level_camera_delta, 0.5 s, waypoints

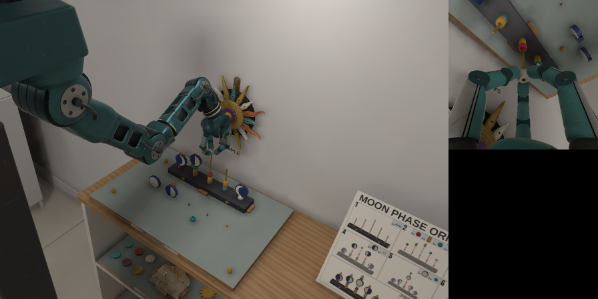R 19 757 1047, -5 99 13, -97 -8 25, 14, tips 0 -15 152, 13 8 152, -14 8 151. Base. Camera 952, 5 58 81, 100 -8 0

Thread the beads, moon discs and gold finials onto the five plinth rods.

R500514500500500500486t500512494i485491491m513492493 B500500500
